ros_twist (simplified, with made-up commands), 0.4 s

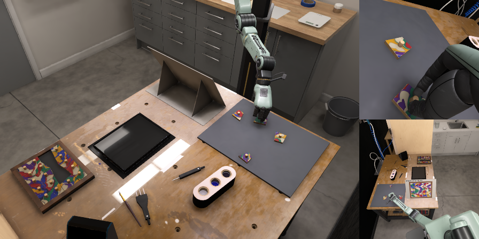R -270 699 38, 0 0 -100, -20 98 0, 0, tips 19 41 149, 21 69 150, 8 52 88, -13 49 79. Base. Camera -249 1819 1027, 25 -68 -69, -94 -34 0

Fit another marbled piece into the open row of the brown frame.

twist: {linear: {x: 0.000, y: -0.001, z: 0.082}, angular: {x: 0.00, y: 0.00, z: 0.00}}
gripper: {position: 0.000}
thumb: {thumb_x: 0.000, thumb_y: 0.000, thumb_z: 0.000}
index: {index_x: 0.000, index_y: 0.000, index_z: 0.000}
middle: {middle_x: 0.000, middle_y: 0.000, middle_z: 0.000}
ring: {ring_x: 0.000, ring_y: 0.000, ring_z: -0.002}
cmd_vel: {linear: {x: 0.000, y: 0.000}, angular: {z: 0.000}}
